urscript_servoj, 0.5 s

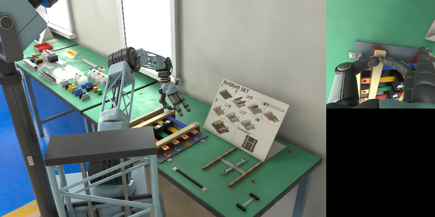R joints 8 62 -25 60 12 67 113, 841 -324 71, -16 -13 -98, -74 -64 21, 6, tips 0 -16 157, 30 107 171, 0 13 160, -30 99 175. Torso joints 480. Base. Camera -882 -93 1066, 86 -9 -49, -13 -99 -4
servoj([0.1329, 1.0824, -0.4301, 1.0486, 0.2124, 1.1697, 1.9706])
rq_move(245)
set_thumb([0.000, -0.016, 0.157])
set_index([0.030, 0.107, 0.171])
set_middle([0.000, 0.013, 0.160])
set_ring([-0.030, 0.099, 0.175])
set_torso([0.480])
set_base([0.000, 0.000, 0.0000])

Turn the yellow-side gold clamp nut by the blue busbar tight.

servoj([0.1796, 0.9544, -0.2601, 1.2693, 0.0186, 0.8668, 1.1911])
rq_move(234)
set_thumb([0.000, -0.019, 0.157])
set_index([0.030, 0.106, 0.172])
set_middle([0.000, 0.016, 0.160])
set_base([0.000, 0.000, -0.0006])
